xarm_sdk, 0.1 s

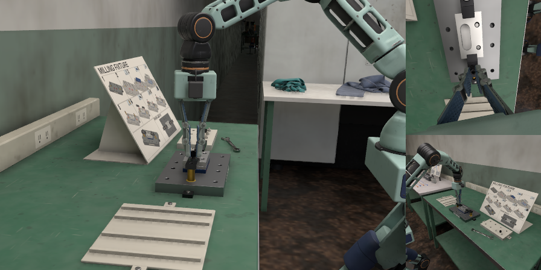R 548 91 97, 0 0 -100, -98 -18 0, 12. Base. Camera 413 1092 387, 11 -96 -25, -99 -12 3
arm.set_servo_cartesian([548.3, 90.8, 96.8, 179.9, 0.0, -79.8])
arm.set_gripper_position(74)
base.move(0.0, 0.0, 0.0)

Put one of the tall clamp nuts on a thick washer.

arm.set_servo_cartesian([548.3, 90.8, 94.8, 179.9, 0.0, -95.3])
arm.set_gripper_position(0)
base.move(0.1, -0.2, 0.0)
